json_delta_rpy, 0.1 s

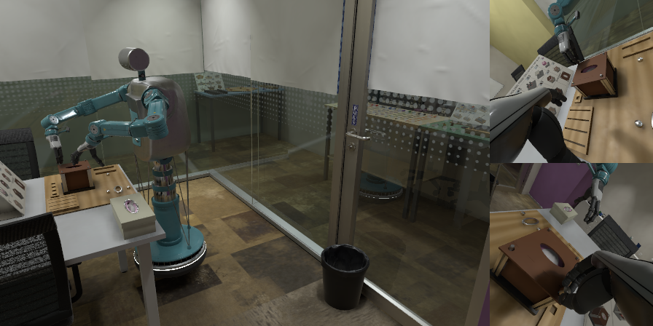R 542 -54 906, 4 2 -100, -1 100 2, 10, tips 16 33 124, 24 59 125, 7 58 126. L 419 252 950, 0 0 -100, -70 71 0, 96, tips 15 29 113, 22 -122 114, 4 -123 115. Base. Camera 530 2005 1517, -45 -82 -34, -87 49 -2

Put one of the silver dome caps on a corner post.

{"right": {"position": {"x": 0.4, "y": 0.3, "z": -1.7}, "grip": 0.00}}
